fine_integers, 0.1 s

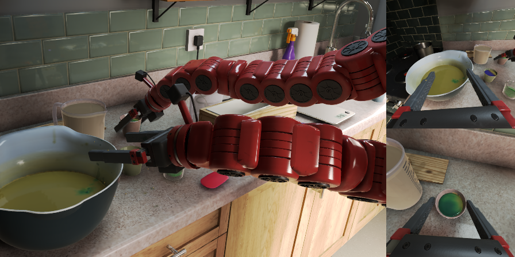R 754 -516 35, 54 -46 -71, -65 -76 0, 80. L 723 -57 197, 79 -52 -31, -55 -83 0, 80. Camera 624 547 510, -5 -91 -41, -100 2 7
75394,-51650,3514,25136,-9312,10393,8000,72339,-5733,19724,22067,-6631,15977,7990

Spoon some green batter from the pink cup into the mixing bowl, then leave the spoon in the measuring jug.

74253,-50688,6728,25127,-9316,10435,8000,72309,-5746,19740,22066,-6634,15980,7990
